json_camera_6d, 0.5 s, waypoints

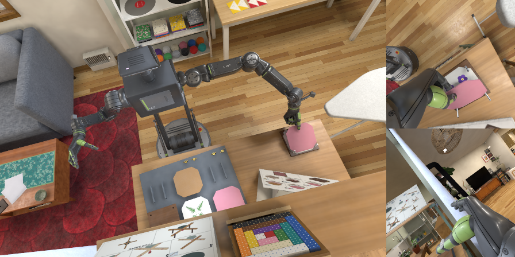R -526 137 1137, 79 54 -27, -59 60 -53, 96, tips 15 -12 123, 21 106 124, 4 106 125, -13 107 122, -28 104 102. L 605 -4 1337, 30 95 9, 2 9 -100, 0, tips 16 -40 124, 17 -52 124, 7 -45 62, -10 -43 56, -22 -42 51. Base. Camera 2226, -14 -40 -91
{"right": {"position": [-0.526, 0.137, 1.137], "rotation": [0.125, -0.585, -0.801, -0.595, 0.602, -0.533], "gripper": 0.096, "thumb": [0.015, -0.012, 0.123], "index": [0.021, 0.106, 0.124], "middle": [0.004, 0.106, 0.125], "ring": [-0.013, 0.107, 0.122], "little": [-0.028, 0.104, 0.102]}, "left": {"position": [0.605, -0.004, 1.337], "rotation": [0.955, -0.297, -0.012, 0.016, 0.092, -0.996], "gripper": 0.000, "thumb": [0.016, -0.040, 0.124], "index": [0.017, -0.052, 0.124], "middle": [0.007, -0.045, 0.062], "ring": [-0.010, -0.043, 0.056], "little": [-0.022, -0.042, 0.051]}, "base": [0.000, 0.000, 0.000]}

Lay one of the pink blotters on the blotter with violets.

{"right": {"position": [-0.526, 0.137, 1.137], "rotation": [0.124, -0.585, -0.801, -0.595, 0.603, -0.532], "gripper": 0.096, "thumb": [0.015, -0.012, 0.123], "index": [0.021, 0.106, 0.124], "middle": [0.004, 0.106, 0.125], "ring": [-0.013, 0.107, 0.122], "little": [-0.028, 0.104, 0.102]}, "left": {"position": [0.608, 0.004, 1.367], "rotation": [0.955, -0.298, -0.011, 0.017, 0.092, -0.996], "gripper": 0.000, "thumb": [0.020, -0.056, 0.118], "index": [0.019, -0.042, 0.120], "middle": [0.007, -0.045, 0.063], "ring": [-0.010, -0.043, 0.056], "little": [-0.021, -0.041, 0.051]}, "base": [0.000, 0.000, 0.000]}
